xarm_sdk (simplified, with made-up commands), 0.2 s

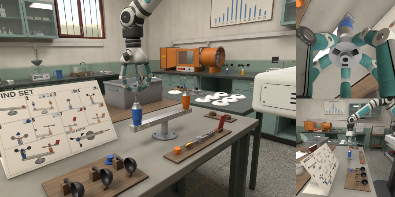R 616 193 256, 0 0 -100, 97 -23 0, 44, tips 0 -31 145, 29 -10 145, 18 24 145, -17 24 145, -29 -9 145. Base. Camera -9 616 380, 77 -60 -22, -62 -79 -3
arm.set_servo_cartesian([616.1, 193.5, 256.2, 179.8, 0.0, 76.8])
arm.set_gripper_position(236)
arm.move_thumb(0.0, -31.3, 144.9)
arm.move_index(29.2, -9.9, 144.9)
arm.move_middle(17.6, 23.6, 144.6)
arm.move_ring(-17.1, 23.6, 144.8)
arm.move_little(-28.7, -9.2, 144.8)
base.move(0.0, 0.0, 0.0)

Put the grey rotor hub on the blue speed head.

arm.set_servo_cartesian([617.6, 190.1, 247.1, 180.5, 0.1, 75.8])
arm.set_gripper_position(157)
arm.move_thumb(0.0, -8.6, 133.4)
arm.move_index(-2.7, 0.9, 126.2)
arm.move_middle(-1.8, -2.3, 126.1)
arm.move_ring(1.9, -3.2, 126.0)
arm.move_little(3.1, 1.4, 126.1)
base.move(0.2, 0.0, 0.0)
